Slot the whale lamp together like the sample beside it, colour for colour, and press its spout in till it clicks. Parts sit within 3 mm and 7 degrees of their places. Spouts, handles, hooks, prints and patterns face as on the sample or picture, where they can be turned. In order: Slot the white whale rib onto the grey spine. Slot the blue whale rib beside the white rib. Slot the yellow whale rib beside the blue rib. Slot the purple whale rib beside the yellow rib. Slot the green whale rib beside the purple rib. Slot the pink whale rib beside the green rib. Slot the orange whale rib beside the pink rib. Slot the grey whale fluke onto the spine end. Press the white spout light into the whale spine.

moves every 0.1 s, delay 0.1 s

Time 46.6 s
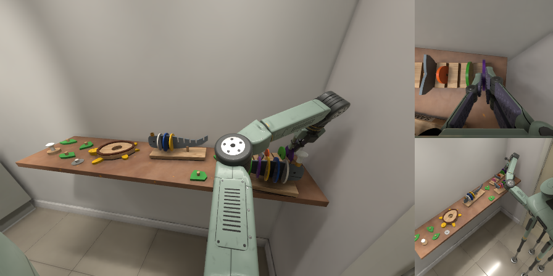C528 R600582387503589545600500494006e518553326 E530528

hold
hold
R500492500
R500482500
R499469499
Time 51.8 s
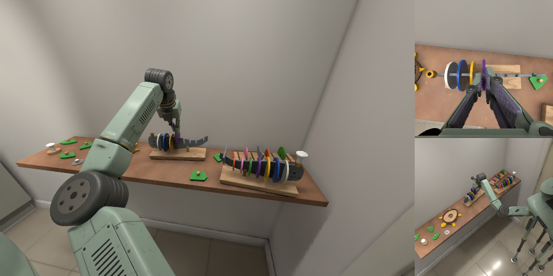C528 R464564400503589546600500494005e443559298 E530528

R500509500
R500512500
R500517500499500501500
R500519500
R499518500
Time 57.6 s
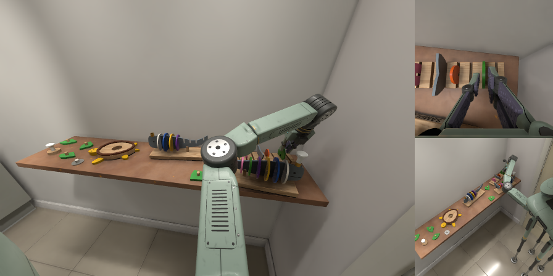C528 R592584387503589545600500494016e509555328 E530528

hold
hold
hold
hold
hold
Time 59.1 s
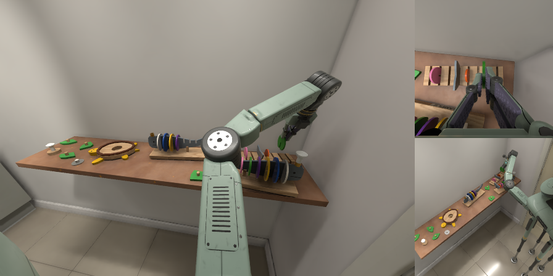C528 R585566388503589546600500494005e510547325 E530528

R447487506
R445489505
R444490505
R444490505
R446490505
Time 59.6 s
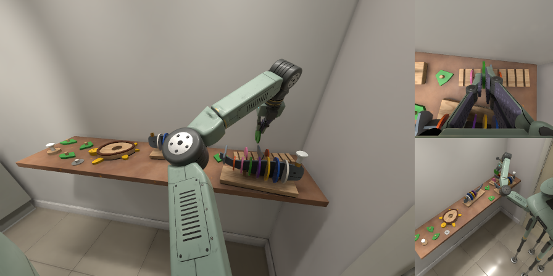C528 R557559391503589546600499494005e488546322 E530528

R445490505
R445490506
R446489506
R446490505e475503488
R445490505e476504488
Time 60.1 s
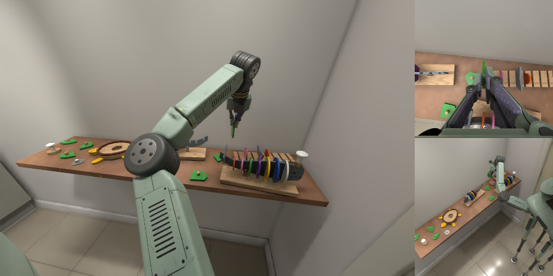C528 R527553394503589545600500494005e470546315 E530528

R446492505
R445495505500500501500
R445499505
R445503506
R444507506
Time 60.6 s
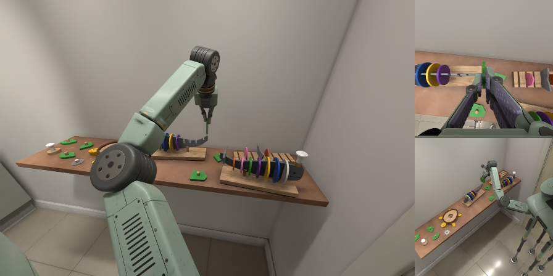C528 R498551396503589545600500494005e458549307 E530528

R446511505
R450513505
R462511504
R477508502
R489504501
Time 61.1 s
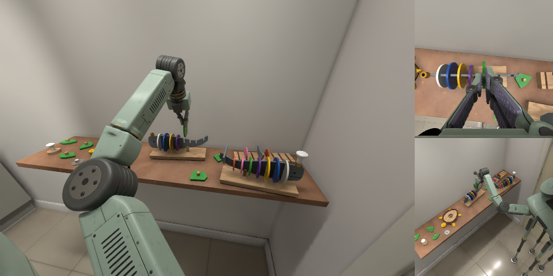C528 R473556399503589545600500494005e448553301 E530528

hold
hold
hold
R500503500
R499508500
R499514500
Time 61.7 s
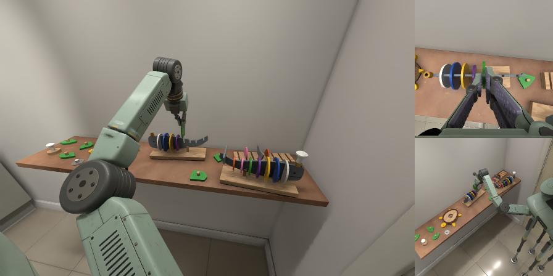C528 R471557399502589545600500494005e447554301 E530528

R500518500500500499500
R500516500
R500513500
R500509500
R500506500
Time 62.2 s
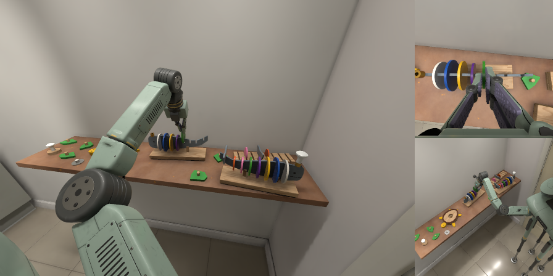C528 R471565399503589546600500494005e444559300 E530528

hold
hold
hold
R500502500
R500504500
R500506500e499507502
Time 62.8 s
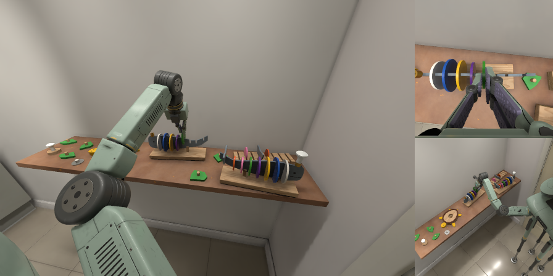C528 R471566399503589546600500494005e443560299 E530528

R500507500
R500511500
R500516500
R499519500499500500500
R499518500
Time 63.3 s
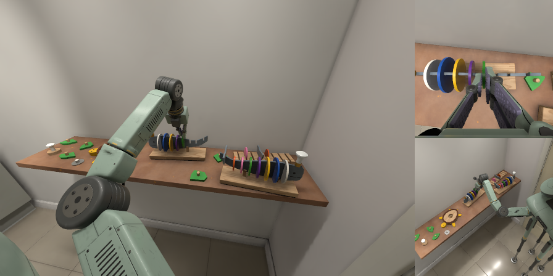C528 R471571399503589546600500494005e442564299 E530528

R499512500498500500500
hold
R500503500499500500500
R500501500
hold
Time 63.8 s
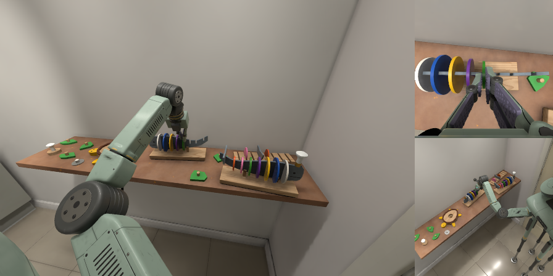C528 R471575399504589546600499494005e441567299 E530528

hold
R500501500500500500510
hold
hold
hold
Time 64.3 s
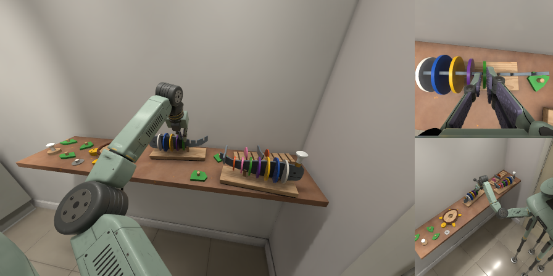C528 R471575399504589546600499494014e441567299 E530528

hold
hold
R500495500
R501488500
R509481499
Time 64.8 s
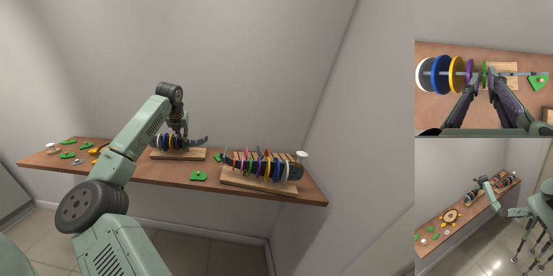C528 R471574399504589545600499494016e441566299 E530528

R523478498
R537482497
R546492495500500501500
R551500494
R553504494
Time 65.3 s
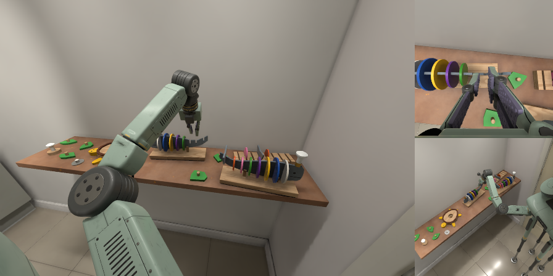C528 R488566397503589546600500494016e446560303 E530528

R553505494
R552507495
R552509495e520501517
R553511494
R553513494
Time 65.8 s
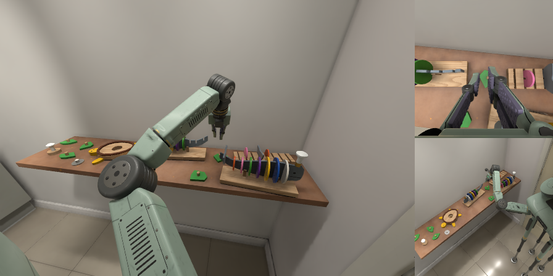C528 R516570394503589546600500494016e456558310 E530528

R551513494
R550514494
R548514495
R541513496
R528508497
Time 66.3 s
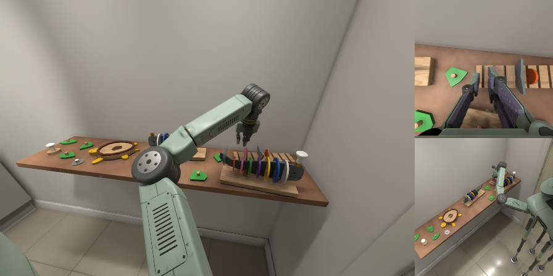C528 R543577391503589545600500494016e469558319 E530528

R516504498
hold
hold
hold
hold
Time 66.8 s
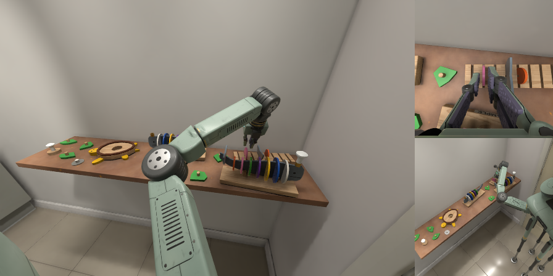C528 R549579390503589546600500494016e474558321 E530528

R500508500
R500515500
R500518500
R500516500
R500510499
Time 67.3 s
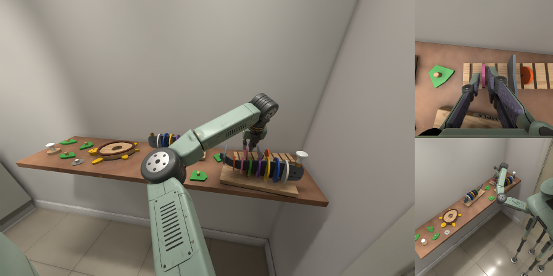C528 R549585390503589546600500494016e473561321 E530528

R499504500
hold
R500500500500500500484
hold
hold
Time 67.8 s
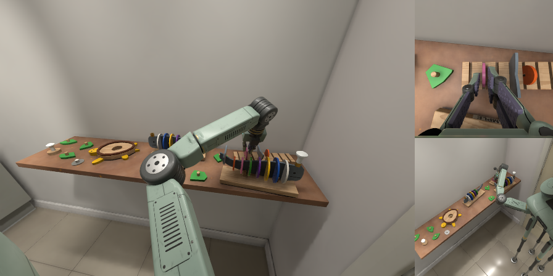C528 R548587390503589546600500493013e472562321 E530528

hold
hold
hold
hold
hold
